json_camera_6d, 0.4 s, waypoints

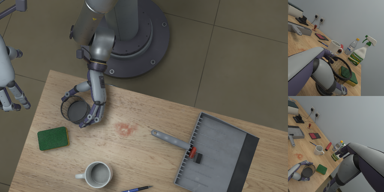R -290 -39 740, 0 20 98, 13 97 -20, 106, tips 16 -12 136, 28 115 137, 6 116 138, -18 116 134. L -224 50 1035, -73 63 26, -61 -77 15, 90, tips 17 2 137, 27 -104 138, 5 -104 138, -17 -105 134. Camera 1093, 0 -20 -98
{"right": {"position": [-0.290, -0.039, 0.740], "rotation": [0.991, -0.130, 0.028, 0.133, 0.971, -0.197], "gripper": 0.106, "thumb": [0.016, -0.012, 0.136], "index": [0.028, 0.115, 0.137], "middle": [0.006, 0.116, 0.138], "ring": [-0.018, 0.116, 0.134]}, "left": {"position": [-0.224, 0.050, 1.035], "rotation": [-0.297, 0.046, -0.954, -0.615, -0.774, 0.154], "gripper": 0.090, "thumb": [0.017, 0.002, 0.137], "index": [0.027, -0.104, 0.138], "middle": [0.005, -0.104, 0.138], "ring": [-0.017, -0.105, 0.134]}}

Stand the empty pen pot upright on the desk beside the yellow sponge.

{"right": {"position": [-0.290, -0.039, 0.740], "rotation": [0.991, -0.130, 0.028, 0.133, 0.971, -0.197], "gripper": 0.106, "thumb": [0.016, -0.012, 0.136], "index": [0.028, 0.115, 0.137], "middle": [0.005, 0.116, 0.138], "ring": [-0.018, 0.116, 0.134]}, "left": {"position": [-0.209, 0.037, 1.033], "rotation": [-0.297, 0.046, -0.954, -0.615, -0.773, 0.154], "gripper": 0.106, "thumb": [0.017, 0.012, 0.136], "index": [0.029, -0.113, 0.138], "middle": [0.005, -0.116, 0.138], "ring": [-0.018, -0.115, 0.134]}}
